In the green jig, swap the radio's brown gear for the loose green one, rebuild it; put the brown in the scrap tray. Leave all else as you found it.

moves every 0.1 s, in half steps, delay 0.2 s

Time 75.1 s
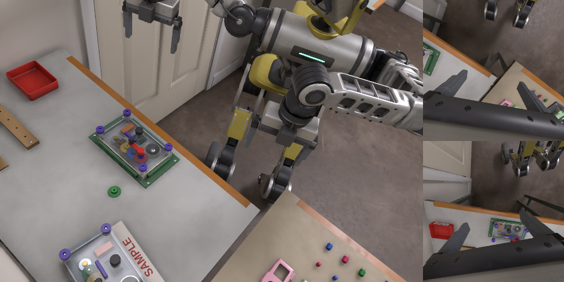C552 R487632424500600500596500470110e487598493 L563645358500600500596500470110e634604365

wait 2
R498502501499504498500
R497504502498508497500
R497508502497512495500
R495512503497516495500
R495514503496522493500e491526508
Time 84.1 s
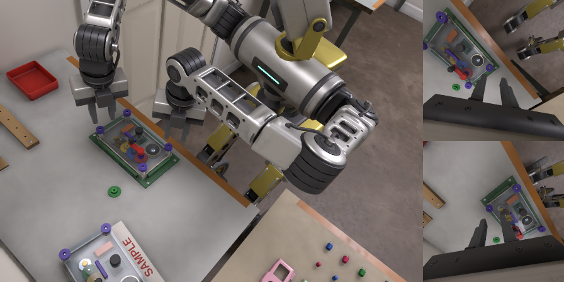C552 R464658379500600500590500544029e473593450 L507658372500600500600500493029e563604326

R490540506 L491540505
R497526502 L497528502
R498522501 L498522501
R500512500
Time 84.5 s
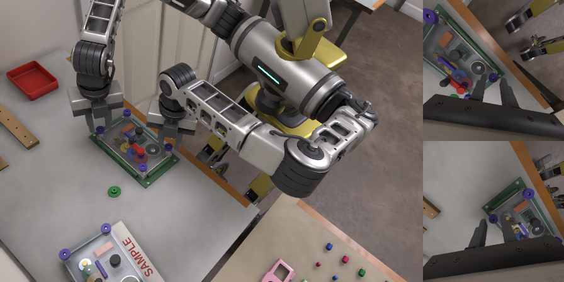C552 R461669381500600500591500542029e470597450 L505669373500600500600500491029e560610326

hold
hold
R499500498500500500471 L500500500500500500471
hold
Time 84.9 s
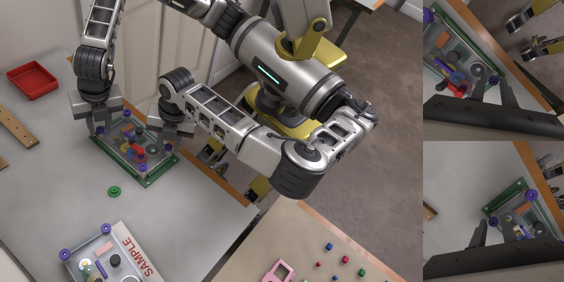C552 R461671381500600500591500542029e470598450 L505671373500600500600500490029e559611326

R500500500
hold
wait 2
R500500500500452500500 L500500500500450500500
R500500500500402500500 L500500500500400500500e503480505
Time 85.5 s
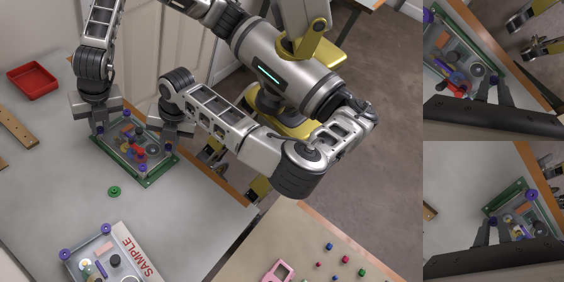C552 R461671381500600500591500542018e470598450 L505671373500600500600500490018e559611326

R500500500500380500500 L499500498500382500500
R500500500500380500500 L499500498500380500500
R500500500500380500500 L500500500500380500500
R500500500500380500500e495512503 L500500500500380500500
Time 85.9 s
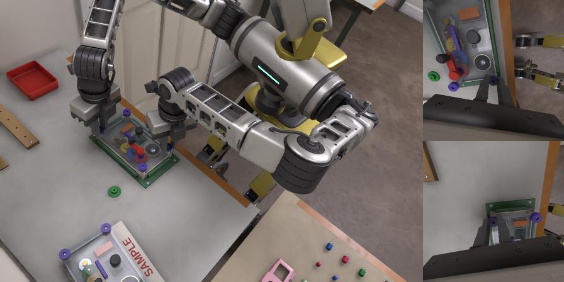C552 R461671381500600500544500590017e468601451 L505671373500600500583500556018e560608327

R500500500500380500500 L500500500500380500500
R500500500500380500500 L500500500500380500500e503470514
R500500500500378500500 L500500500500380500500
R500500500500378500500 L500500500500380500500
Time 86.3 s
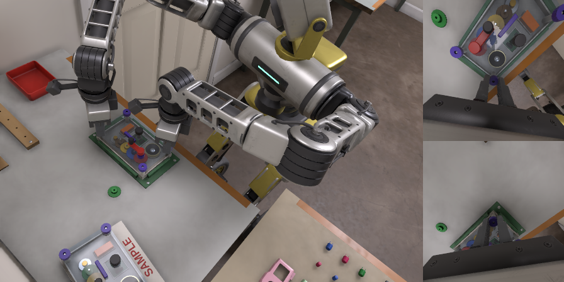C552 R461671381500600500458500591017e467605452 L505671373500600500509500600018e560604329

R500500500500380500500e497510502 L500500500500380500500
R500500500502380499500 L500500500500378500500
R500500500502380499500 L500500500500378500500
R500500500500380500500 L500500500500380500500
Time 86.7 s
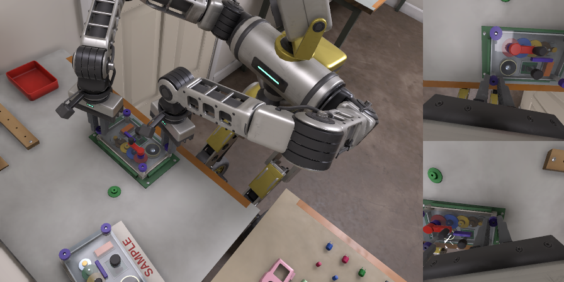C552 R461671381500600500403500523017e466608452 L505671373500600500428500569018e561598332

R500500500500380500500e497508499 L500500500500380500500
R500500500500388500510 L500500500500388500510
R500500500500430500508 L500500500500430500508
R500500500500474500500 L500500500499474498500
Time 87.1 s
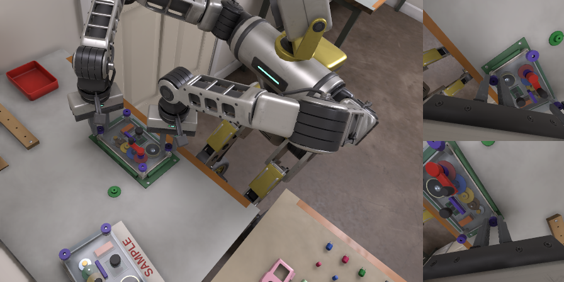C552 R461671381500600500420500439017e465611453 L505671373500600500401500487018e562592336

hold
R500500500500508500500 L500500500500508500500
R500500500500550500500 L500500500500552500500
R500500500500594500500 L502500499500596500500e499520482
